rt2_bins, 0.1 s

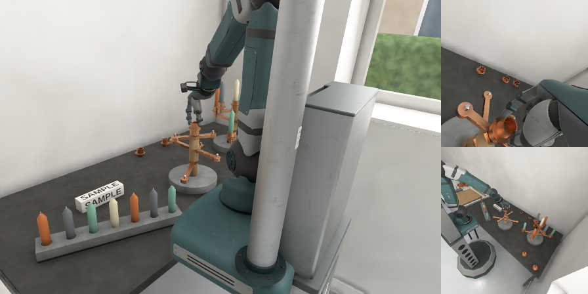R 399 -223 999, 0 0 -100, 81 -58 0, 4, tips 1 33 124, 29 60 126, 7 45 70. Base. Camera -203 561 1342, 49 -78 -40, -83 -55 7

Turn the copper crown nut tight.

0 128 128 128 128 128 128 255 130 127 128 127 129 128 128 128 128 128 128 128
